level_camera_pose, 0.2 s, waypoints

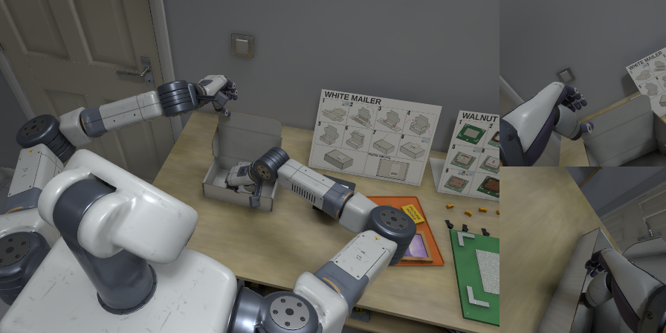R -4 874 724, 15 96 24, -94 6 34, 44, tips 15 17 124, 20 74 125, 4 77 126, -12 77 122, -28 78 109. L -46 619 828, 38 87 31, -25 42 -87, 36, tips 15 -21 125, 21 -72 125, 4 -73 125, -12 -73 122, -27 -74 109. Base. Camera 894, 1 72 69, 100 -2 0
R499719431515596524406506534044t500500500i500500500m500500500r500500500l500500500 L488655457538587531475542413036t500500500i500500500m500500500r500500500l500500500 B500500500

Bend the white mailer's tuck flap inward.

R500722431518596523407509535045i501504502m500499500 L489656458538587531475541412036
